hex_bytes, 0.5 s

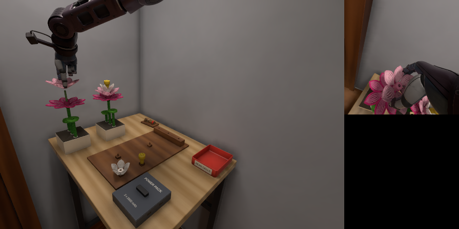R -367 147 579, 0 100 -8, -58 7 81, 61, tips 12 5 104, 19 79 105, 6 77 105, -8 35 47, -18 34 43. Base. Camera 402, 3 38 92, 100 -7 0

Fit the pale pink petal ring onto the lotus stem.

8058028948008008006E0800800800800800800800800800800800800800800800800800800
